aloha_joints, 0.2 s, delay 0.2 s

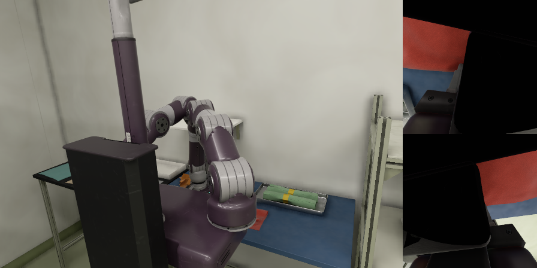R joints -45 51 19 90 -5 21 47, 355 97 836, 2 -2 -100, 4 -100 2, 33. L joints -12 53 14 93 3 19 -168, 462 102 835, 0 -2 -100, -6 100 -2, 30. Torso joints 755. Base. Camera -503 -461 1480, 82 51 -27, 51 -86 -6
[-0.206, 0.923, 0.251, 1.628, 0.054, 0.336, -2.927, 0.32, -0.786, 0.883, 0.326, 1.579, -0.081, 0.359, 0.818, 0.36, 0.755, 0.000, 0.000, 0.000]

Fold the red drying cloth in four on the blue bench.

[-0.205, 0.936, 0.252, 1.617, 0.055, 0.333, -2.928, 0.32, -0.785, 0.899, 0.327, 1.567, -0.080, 0.354, 0.816, 0.36, 0.754, 0.000, 0.000, 0.000]
